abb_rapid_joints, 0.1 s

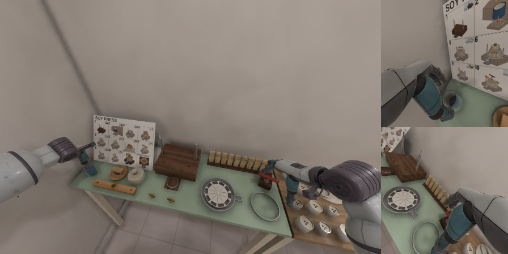R joints 10 42 7 136 45 -86 11, 490 -315 203, 0 0 -100, 95 30 0, 119, tips 21 -14 152, 34 129 154, 9 130 154. L joints 15 74 -17 102 32 -66 79, 580 655 93, 1 1 -100, -64 -77 -1, 76, tips 22 -10 153, 34 -106 155, 9 -107 154. Torso joints 532. Base. Head 6 38. Camera 160 9 741, 78 8 -62, 11 -99 0
T_ROB_R: MoveAbsJ [9.6,42.4,7.1,136.1,45.4,-85.5,10.5], vmax, fine, tool0;
T_ROB_R: g_MoveTo 119.0;
T_ROB_R: Set_thumb [21.4,-13.7,151.9];
T_ROB_R: Set_index [33.9,129.4,153.7];
T_ROB_R: Set_middle [8.9,130.3,154.5];
T_ROB_L: MoveAbsJ [15.0,73.7,-17.0,102.0,32.3,-66.2,79.0], vmax, fine, tool0;
T_ROB_L: g_MoveTo 76.3;
T_ROB_L: Set_thumb [21.9,-9.7,153.1];
T_ROB_L: Set_index [33.7,-106.2,154.6];
T_ROB_L: Set_middle [9.0,-106.5,154.4];
Set_torso [532.0];
Set_base [0.0,0.0,0.0];
Set_head [6.1,38.2];

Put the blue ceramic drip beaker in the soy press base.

T_ROB_R: Set_thumb [21.2,-13.5,151.9];
T_ROB_R: Set_middle [8.4,130.3,154.5];
T_ROB_L: MoveAbsJ [14.9,73.5,-17.1,101.9,32.0,-66.1,79.1], vmax, fine, tool0;
T_ROB_L: Set_thumb [21.8,-9.8,153.1];
T_ROB_L: Set_index [33.7,-106.4,154.6];
T_ROB_L: Set_middle [9.8,-106.3,154.4];
Set_base [0.0,0.2,0.0];
